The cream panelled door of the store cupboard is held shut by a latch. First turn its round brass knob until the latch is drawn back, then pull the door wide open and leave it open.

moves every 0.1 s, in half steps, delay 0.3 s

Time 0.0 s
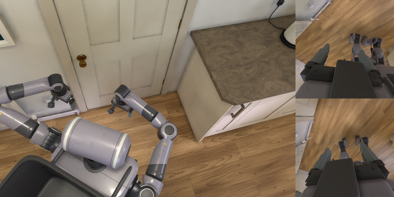C562 R492807388500600500588500452094e546763342 L415794389500600499588500453094e350738357

hold
L504498503500494496500
L507496508500486491500
L512494514499474487500
L516492521498464480500
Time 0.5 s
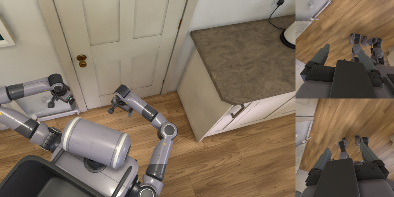C562 R492807388500600500588500452094e546763342 L415794389501600499589498454094e350738357

L521490525499456473500
L523490529499452469500e490510482
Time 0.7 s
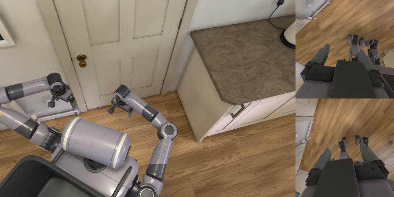C562 R492807388500600500588500452094e546763342 L416794390506600499593494463094e349739357

L525490532498448467500
L526490534498446467500
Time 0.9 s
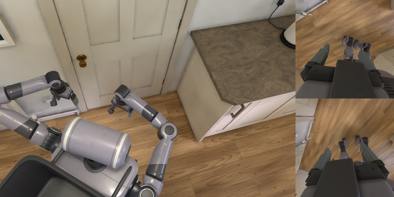C562 R492807388500600500588500452094e546763342 L418793393516599500596485478094e348741356

L524494535497448465500
L522496536496448463500
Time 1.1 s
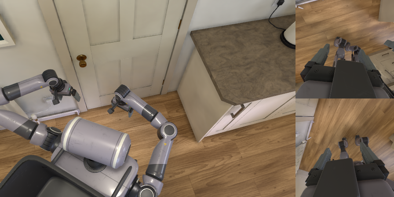C562 R492807388500600500588500452094e546763342 L421791397527596503596473497094e347741353

L522496536495450462500e493498472
L522496536495450462500
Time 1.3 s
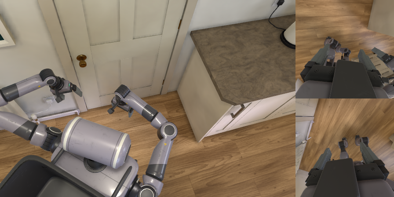C562 R492807388500600500588500452094e546763342 L424791400538592508591461517094e346742351

L520498537494450460500
L519502538494452460500
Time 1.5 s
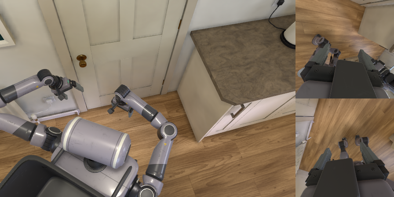C562 R492807388500600500588500452094e546763342 L426790404548586515579450534094e345742349

L519504538493454458500
L517504539492454456500
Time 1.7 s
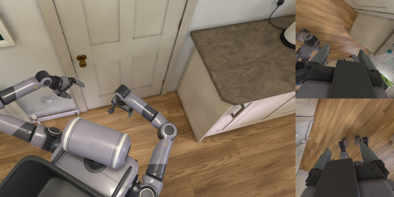C562 R492807388500600500588500452094e546763342 L429790408557579523563440549094e345742346

L516504537491456455500
L514506538489458456500
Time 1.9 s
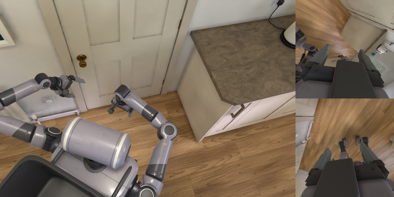C562 R492807388500600500588500452094e546763342 L431791412564570531544434561094e344742345

L514508538489458456500
L512510539488460454500
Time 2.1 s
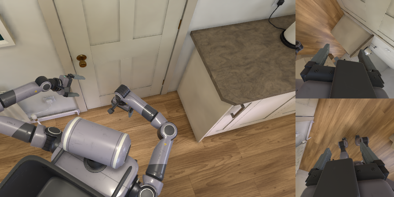C562 R492807388500600500588500452094e546763342 L432791416569561540521431569094e344742345

L510512538489460451500
L510514538488462449500
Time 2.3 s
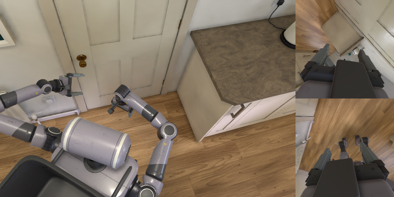C562 R491807388500600500588500452094e546763342 L434792421571551548498433574094e346740347

L508514539486464450500
L503516539486464450500e494554547
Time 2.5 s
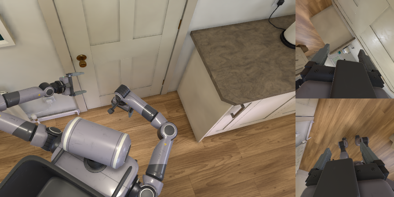C562 R492807388500600500588500452094e546763342 L435794425571541557475439575094e347739351

L501518538486464450500
L501520538487466448500
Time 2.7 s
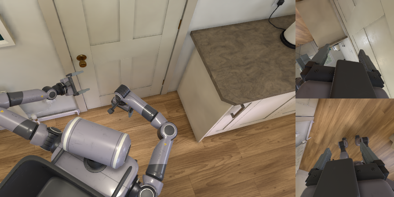C562 R492807388500600500588500452094e546763342 L436795429570531565454450573094e348742356

L501522538486468446500
L498524538486468446500
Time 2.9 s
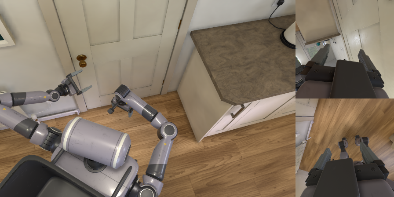C562 R491807388500600500588500452094e546763342 L436797433565522572437464568094e347749361

L495526537484470447500
L495528537484470447500
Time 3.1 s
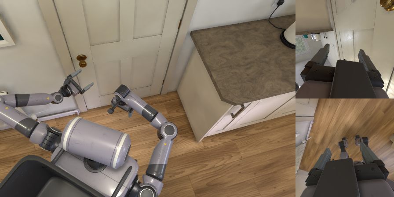C562 R492807388500600500588500452094e546763342 L437800437560514579423482561094e346759365

L495530537486470446500
L493534536488472445500
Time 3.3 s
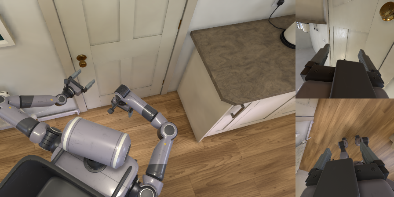C562 R492807388500600500588500452094e546763342 L436803441552507585415502552094e347767369

L490536535488472445500
L488536536488472445500
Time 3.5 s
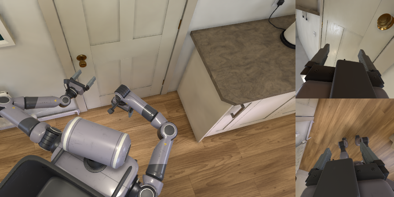C562 R492807388500600500588500452094e546763342 L436806445543503590412522542094e349777372

L486538537488472445500
L484542536490472444500
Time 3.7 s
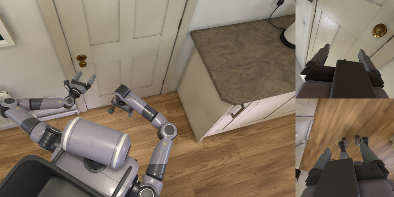C562 R492807388500600500588500452094e546763342 L435810449534499594415542531094e352785374

L481544536490472444500
L479546537492472445500
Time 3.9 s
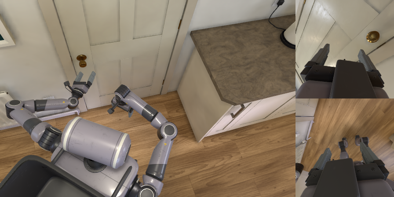C562 R492807388500600500588500452094e546763342 L434814453523498597423560520094e356793376

L476548539494472444500
L473552538497470445500
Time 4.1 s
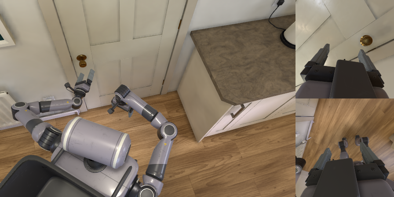C562 R492807388500600500588500452094e546763342 L432819457512498599436576510094e360800376

L471550534500470447500
L469546531503474452500
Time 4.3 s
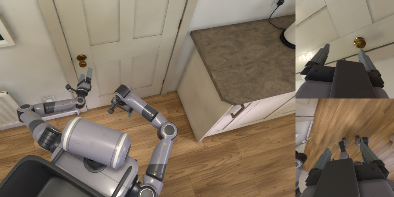C562 R492807388500600500588500452094e546763342 L429824461501499600452588502094e365807376

L472540527504476461500
L476534522506480469500
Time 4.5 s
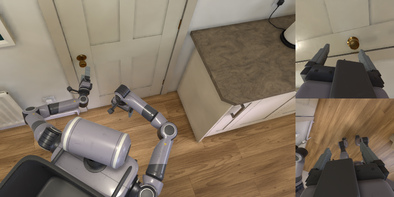C562 R492807388500600500588500452094e546763342 L426829465490500599471596497094e370814376

L479524516506484478500
L483518511506488485500
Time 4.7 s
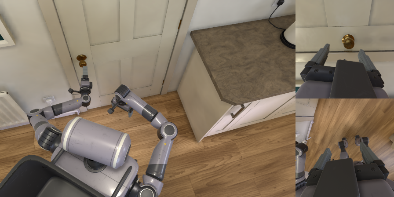C562 R491807388500600500588500452094e546763342 L423834468481501598486599496094e375818376

L490510508504492491500
L496504502
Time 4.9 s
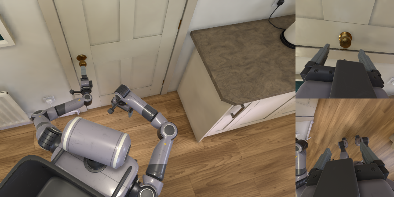C562 R492807388500600500588500452094e546763342 L421837470475500597495600498094e378820375

hold
hold
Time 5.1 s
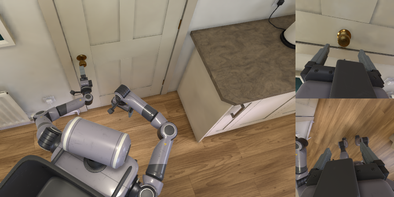C562 R492807388500600500588500452094e546763342 L420838471472500596499600500094e380821375

hold
hold
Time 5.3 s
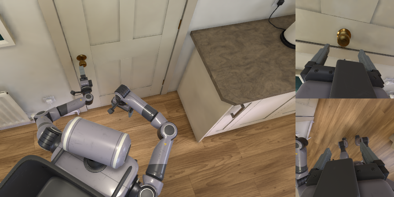C562 R492807388500600500588500452094e546763342 L420838471471500596499600500094e380821375

hold
L501494534499500498481
L500490566
L493490575
L488496566
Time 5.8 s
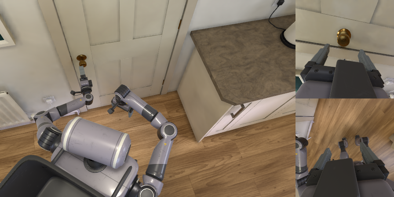C562 R492807388500600500588500452094e546763342 L420838472472500596499600500094e381821377

L490498551
L492500534
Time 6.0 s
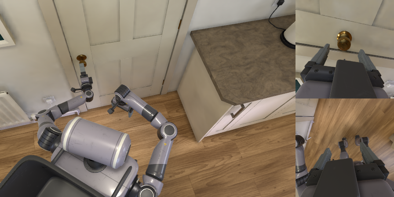C562 R492807388500600500588500452094e546763342 L420836480471500596500600500086e385820380

L495500516
hold
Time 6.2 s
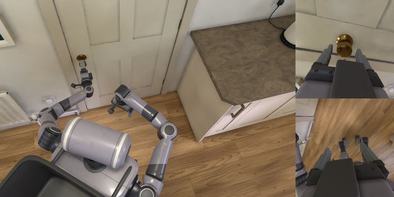C562 R491807388500600500588500452094e546763342 L418836487471500596500600500075e388819382

hold
hold
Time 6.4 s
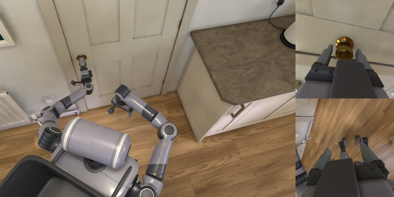C562 R492807388500600500588500452094e546763342 L417836490471500596500600500075e389819383

L500500500500500500460
L500500500500500500460
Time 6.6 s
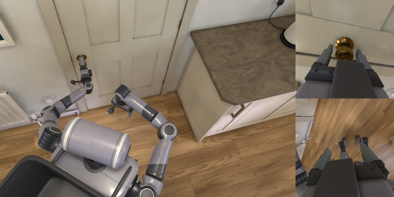C562 R492807388500600500588500452094e546763342 L418836490471500596500600500075e389819383

L500500500500500500460
hold
L500500500500500500460
L500500500500500500490
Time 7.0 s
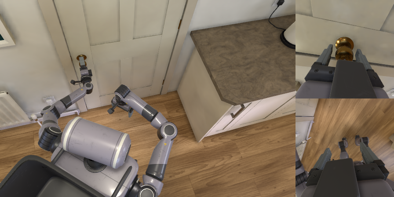C562 R492807388500600500588500452094e546763342 L417836490471500596500600500070e389819383

L500500500499500503490
L500500500493500524490
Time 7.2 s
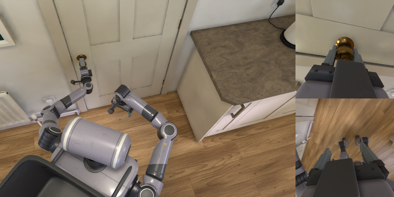C562 R492807388500600500588500452094e546763342 L417836490471500596500600500050e389819383

L500500500485500547500
L500500500478500572500
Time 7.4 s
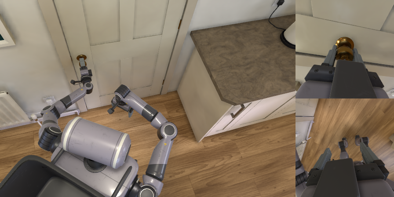C562 R492807388500600500588500452094e546763342 L417836490471500596499600500050e389819383

L500500500471500589500
L501502502471500592500e491476516
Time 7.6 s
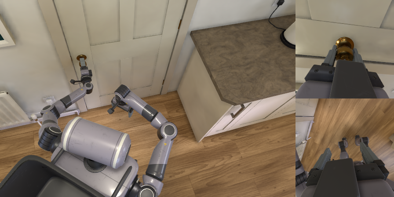C562 R492807388500600500588500452094e546763342 L417836490471500596483598495050e388818384

L501502502472500586500
L501502502479500569500
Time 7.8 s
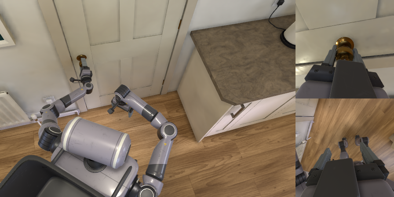C562 R492807388500600500588500452094e546763342 L418836490471500596452587486050e387816385

L500502500484500550500
L500502500490500528500
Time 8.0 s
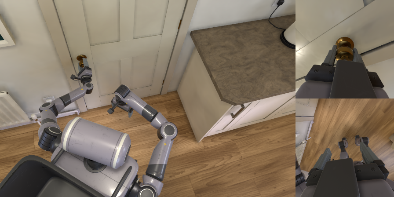C562 R492807388500600500588500452094e546763342 L417836490472500596428566479050e387814387

hold
hold
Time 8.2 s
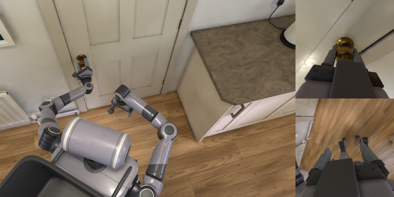C562 R492807388500600500588500452094e546763342 L418836490472500596417551476050e386813387

R506504499505502504500 L502500492499498503500
R511508496510504510500 L505500481499496503500
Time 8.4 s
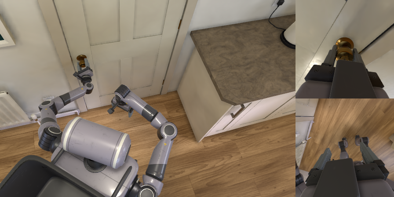C562 R492807388500600500588500452094e546763342 L418836490472500596415547475050e386813388

R517514493513506516500 L512500468499494503500
R518516492517506518500 L515500457499492503500
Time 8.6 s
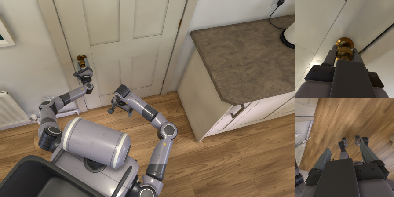C562 R492808388499600501587502451094e547763342 L418836490471500596415547475050e386813387

R523518492520508523500 L521500447499492498500
R526518490522508524500 L525500438501490493500
